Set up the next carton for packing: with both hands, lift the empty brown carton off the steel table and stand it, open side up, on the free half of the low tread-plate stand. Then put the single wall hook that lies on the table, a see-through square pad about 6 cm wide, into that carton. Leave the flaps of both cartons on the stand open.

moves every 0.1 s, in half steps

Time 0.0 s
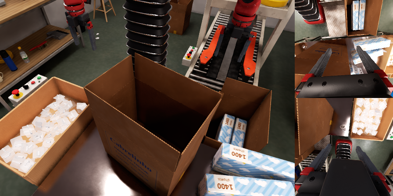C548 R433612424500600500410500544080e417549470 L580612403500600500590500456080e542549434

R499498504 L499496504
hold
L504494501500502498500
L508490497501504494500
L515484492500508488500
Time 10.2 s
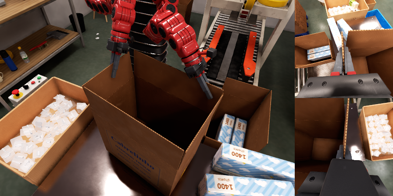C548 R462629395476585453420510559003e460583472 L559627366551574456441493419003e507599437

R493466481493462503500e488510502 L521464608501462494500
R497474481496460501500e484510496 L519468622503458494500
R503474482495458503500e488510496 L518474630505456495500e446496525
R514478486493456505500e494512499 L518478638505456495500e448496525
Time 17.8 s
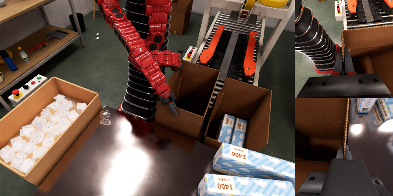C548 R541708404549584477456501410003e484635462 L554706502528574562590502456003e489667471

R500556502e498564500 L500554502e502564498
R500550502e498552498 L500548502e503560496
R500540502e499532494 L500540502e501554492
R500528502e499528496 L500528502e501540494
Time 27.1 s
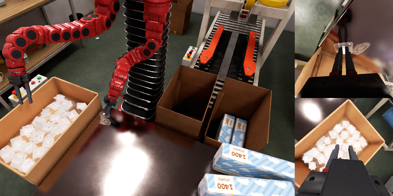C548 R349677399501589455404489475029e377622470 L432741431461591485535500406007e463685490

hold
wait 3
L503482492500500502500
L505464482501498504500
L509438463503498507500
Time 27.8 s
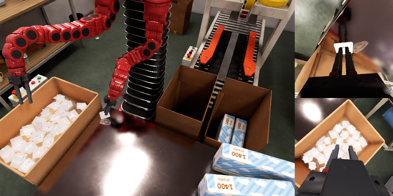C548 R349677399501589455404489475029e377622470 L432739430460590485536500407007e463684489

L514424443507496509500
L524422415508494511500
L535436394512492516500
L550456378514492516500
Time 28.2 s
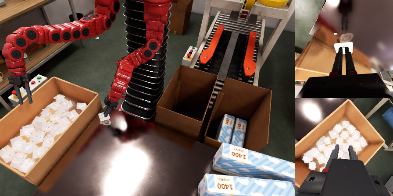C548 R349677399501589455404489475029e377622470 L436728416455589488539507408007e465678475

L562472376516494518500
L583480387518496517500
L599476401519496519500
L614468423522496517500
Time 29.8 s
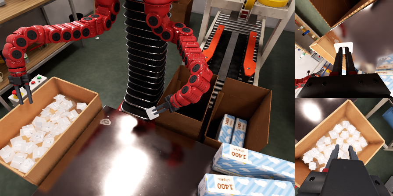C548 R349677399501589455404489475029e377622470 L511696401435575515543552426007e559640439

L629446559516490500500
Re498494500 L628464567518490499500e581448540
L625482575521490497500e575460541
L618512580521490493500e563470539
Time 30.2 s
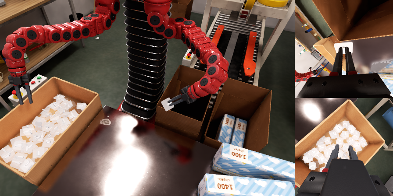C548 R349677399501589455404489475029e377622470 L531691411435574518548559435007e573631446

Re498492498 L608540578522492489500e546486531
L585578569521492483500
L561604555521494479500
L538610534516494474500
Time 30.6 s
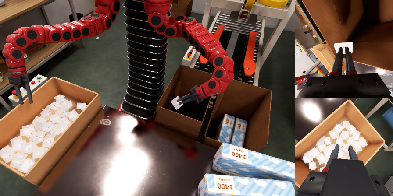C548 R349677399501589455404489475029e377622470 L545703421439576524555562444007e579631450

L521598523512496475500
L510566512
hold
hold
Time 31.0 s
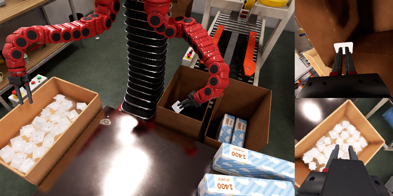C548 R349677399501589455404489475029e377622470 L547714423446580526561559447007e576634448

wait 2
L498498502
hold
R499498504
L495496503
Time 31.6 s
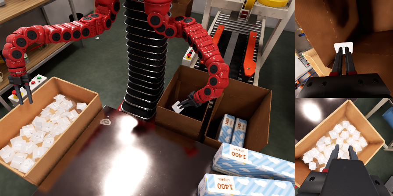C548 R349677399501589455404489475029e377622470 L547714423446580526562558447007e576634448

hold
hold
hold
L493520505500496498500
L486546510499494494500
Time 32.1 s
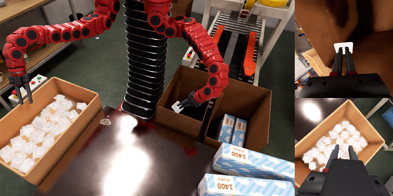C548 R349677399501589455404489475029e377622470 L547714423446580526562558447007e576634448

L482580516497490490500
L477602521494486485500e465532505
L478618523492482483500e453524489
L485624522491480480500e446518480
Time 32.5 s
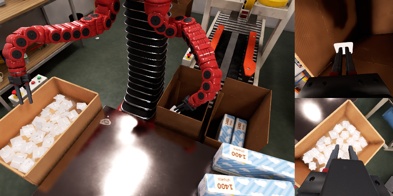C548 R349677399501589455404489475029e377622470 L543729426449583521568555451007e572639448

L492628525489480478500e449530478
L498630526490480474500e455548489
L502630527488480474500e465560505
L506632529488480474500
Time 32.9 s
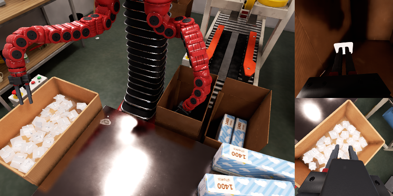C548 R349677399501589455404489475029e377622470 L542751430455589512578545457007e566646446

L508632529485478476500
R499498504 L512632530485478476500
L516630531483478475500
L520630531483478477500
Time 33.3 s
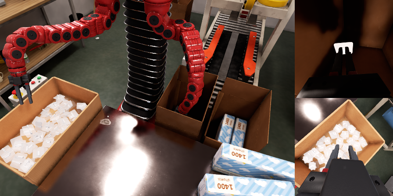C548 R349677399501589455404489475029e377622470 L543772434466594501587533464007e566661451

L522628531481478479500e516614569
L526626530481476479500e518620571
L530626531481476479500e510620568
L532624529481476479500e502618557
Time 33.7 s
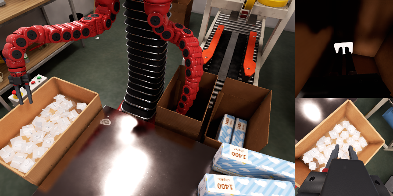C548 R349677399501589455404489475029e377622470 L547793439476597490594520472007e569680462

L534622529479478481500
L536616533480478483500
L537604536482480483500
R499498504 L542588534484482484500
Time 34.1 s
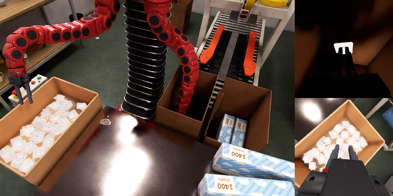C548 R349677399501589455404489475029e377622470 L553813443486596477598510482007e569699472

L532568531490488488500
R499498504 L529548520491492491500
L516528514
L511512506497496495500
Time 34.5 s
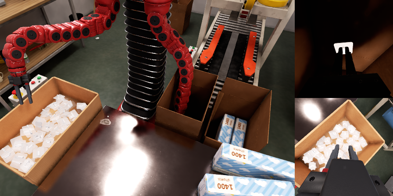C548 R349677399501589455404489475029e377621470 L557822447492596472599504488007e566709482

hold
L502500500
R501498504
L500498502500500500500
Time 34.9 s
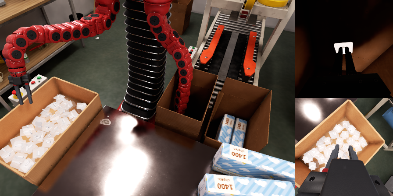C548 R349677399501589455404489475029e377621470 L557823447494595471599503489007e565710481

L500498502
R500498502
L500498502500500500521
hold
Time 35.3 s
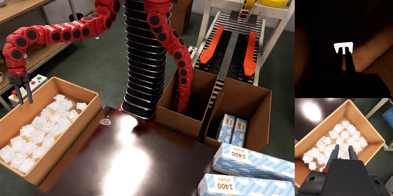C548 R349677399501589455404489475029e377622470 L557823447494596471599503488007e565710481

hold
hold
hold
hold
L498490500502500502500
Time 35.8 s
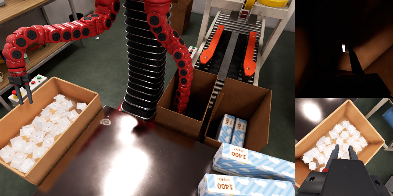C548 R349677399501589455404489475029e377622470 L557823447494595471599503488028e565709481

L494474497503500505500
L487450490507500507500
L476426482512502512500
L464404473516502516500
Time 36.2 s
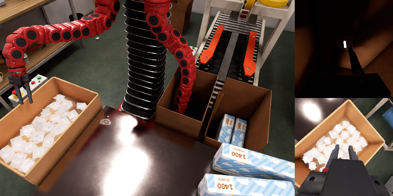C548 R349677399501589455404489475029e377622470 L555817446491596474599506489028e568702474

L456390465519504519500
L453378465521504521500
L456370469525504522500
L462368470523502524500
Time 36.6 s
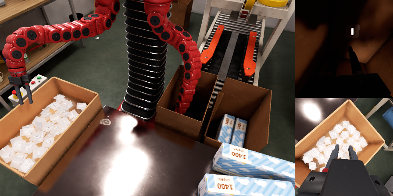C548 R349677399501589455404489475029e377622470 L549799440482597485598517489028e569685465

Re496494499 L468376473521504523500e497414493
L473390476517504521500e494414459
L475396478517504521500e488404428
L479388475518502519500e479392410
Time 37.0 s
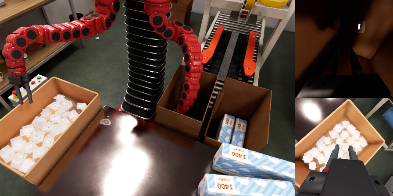C548 R349677399501589455404489475029e377622470 L545781437472596496596528490028e567670461

R500498502 L480372469519502521500e477386410
R499496504 L483358461519502521500e479386418
L485350462521504521500
L487346466521506521500
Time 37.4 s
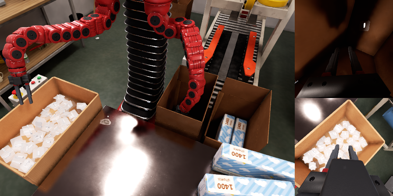C548 R349677399501589455404489475029e377622470 L543760432462592505592538494028e565652450

R501498504 L492348471523506522500
L497348477523506522500
L507348477523504520500e529422470
R500498502 L515348478521502519500e543436484
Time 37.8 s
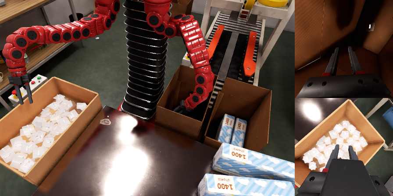C548 R349677399501589455404489475029e377622470 L543737427454587517588548497028e565637444

L522348477520502517500e556456504
L519350482516502518500e563474525
L510350483509500520500e565494542
L498350486501496520500e556498544
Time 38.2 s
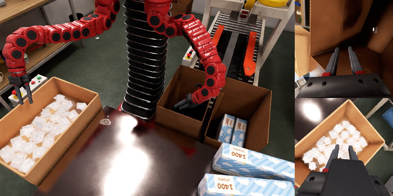C548 R349677399501589455404489475029e377622470 L545713423447581525584555500028e573630447

L488356484497494522500e545492539
L482374481495494520500
L478398483495496518500
L481434489
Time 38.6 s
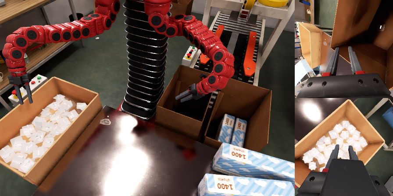C548 R349677399501589455404489475029e377622470 L543693420439576521578562501028e578627452

hold
hold
L497494504
hold
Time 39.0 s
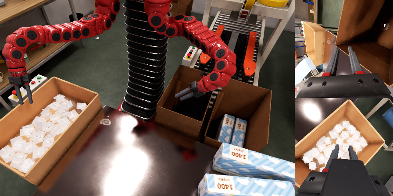C548 R349677399501589455404489475029e377622470 L542689418437575521576564501028e579626452

hold
hold
hold
hold
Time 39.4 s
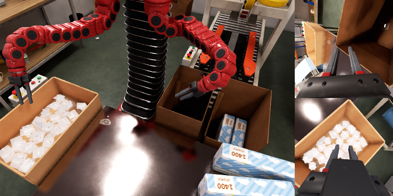C548 R349677399501589455404489475029e377622470 L542689418437574521576565501028e579626452

hold
hold
hold
hold
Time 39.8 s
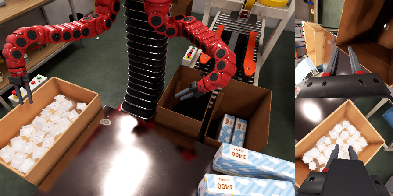C548 R349677399501589455404489475029e377622470 L542689418437574521576565501028e579626452

done
